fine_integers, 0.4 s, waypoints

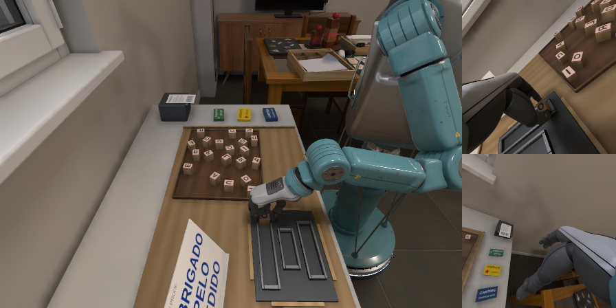R 477 74 448, 0 0 -100, 100 0 0, 96, tips 15 -12 123, 21 106 124, 4 106 125. L 217 562 44, 0 0 -100, -85 -53 0, 12, tips 15 -28 124, 15 -64 125, 7 -45 63. Base. Camera 83 921 555, 42 -65 -64, -84 -54 -1
47729,7366,44842,-22209,-22177,-50,9600,1503,-1202,12307,2122,10563,12425,404,10632,12533,21731,56187,4414,-27441,15280,-68,1170,1526,-2766,12416,1544,-6398,12545,650,-4475,6304,0,0,0

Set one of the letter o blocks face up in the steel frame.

47715,7375,44829,-22209,-22177,-46,9600,1500,-1198,12309,2123,10560,12426,403,10630,12534,21730,56187,4414,-27507,15160,-68,1391,1518,-2558,12426,1539,-6613,12556,649,-4486,6310,-7,2,0
